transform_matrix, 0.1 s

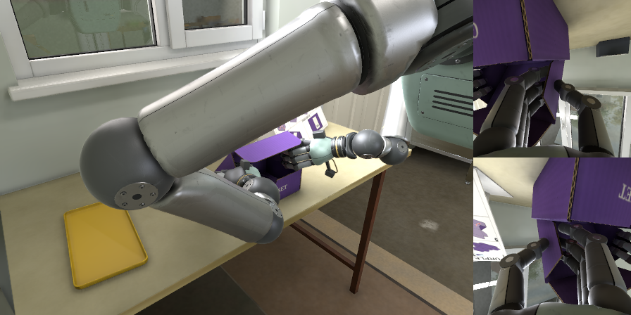R 495 -14 116, 86 39 -32, -46 87 -18, 8, tips 0 -14 142, 23 19 148, 0 12 146, -23 6 143. L 492 193 119, 89 -34 -31, 40 90 17, 0, tips 0 11 144, 23 -10 148, 0 -6 146, -23 -2 144. Base. Camera -101 609 544, 72 -52 -46, -60 -80 -2
right matrix: -0.203 -0.462 0.863 0.495 -0.303 0.868 0.393 -0.014 -0.931 -0.182 -0.317 0.116; gripper: 0.008; thumb: 0.000 -0.014 0.142; index: 0.023 0.019 0.148; middle: 0.000 0.012 0.146; ring: -0.023 0.006 0.143
left matrix: -0.220 0.398 0.891 0.492 0.272 0.902 -0.336 0.193 -0.937 0.168 -0.307 0.119; gripper: 0.000; thumb: 0.000 0.011 0.144; index: 0.023 -0.010 0.148; middle: 0.000 -0.006 0.146; ring: -0.023 -0.002 0.144
base: 0.000 0.000 0.000

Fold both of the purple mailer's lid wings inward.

right matrix: -0.201 -0.464 0.863 0.495 -0.304 0.867 0.395 -0.014 -0.931 -0.183 -0.315 0.117; gripper: 0.009; index: 0.023 0.020 0.148; middle: 0.000 0.013 0.146; ring: -0.023 0.007 0.143
left matrix: -0.219 0.409 0.886 0.492 0.283 0.895 -0.343 0.190 -0.934 0.176 -0.312 0.118; thumb: 0.000 0.005 0.142; index: 0.023 0.005 0.140; ring: -0.023 -0.003 0.144
